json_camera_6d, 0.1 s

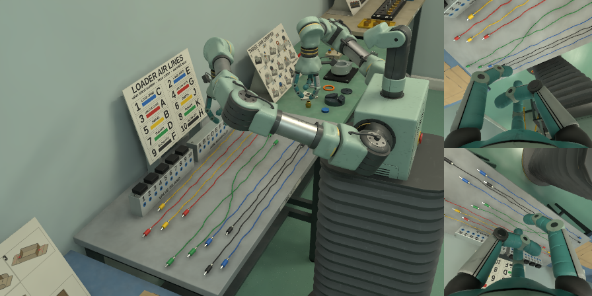R 309 -197 1836, 5 84 54, -43 50 -75, 29, tips 0 28 103, 17 10 147, -17 10 147. L 3 -96 1677, 5 84 54, 43 -50 75, 29, tips 0 -29 102, 17 -10 146, -17 -10 146. Base. Camera 1160, -5 -84 -54
{"right": {"position": [0.309, -0.197, 1.836], "rotation": [0.900, 0.191, -0.393, -0.433, 0.503, -0.748], "gripper": 0.029, "thumb": [0.000, 0.028, 0.103], "index": [0.017, 0.010, 0.147], "middle": [-0.017, 0.010, 0.147]}, "left": {"position": [0.003, -0.096, 1.677], "rotation": [-0.901, -0.191, 0.390, 0.431, -0.505, 0.748], "gripper": 0.029, "thumb": [0.000, -0.029, 0.102], "index": [0.017, -0.010, 0.146], "middle": [-0.017, -0.010, 0.146]}, "base": [0.000, 0.000, 0.000]}

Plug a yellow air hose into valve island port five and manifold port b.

{"right": {"position": [0.310, -0.197, 1.836], "rotation": [0.900, 0.193, -0.392, -0.433, 0.504, -0.747], "gripper": 0.029, "thumb": [0.000, 0.028, 0.102], "index": [0.017, 0.010, 0.147], "middle": [-0.017, 0.010, 0.147]}, "left": {"position": [0.004, -0.096, 1.676], "rotation": [-0.901, -0.192, 0.388, 0.430, -0.506, 0.748], "gripper": 0.028, "thumb": [0.000, -0.028, 0.102], "index": [0.017, -0.010, 0.147], "middle": [-0.017, -0.010, 0.147]}, "base": [0.038, 0.002, -0.027]}
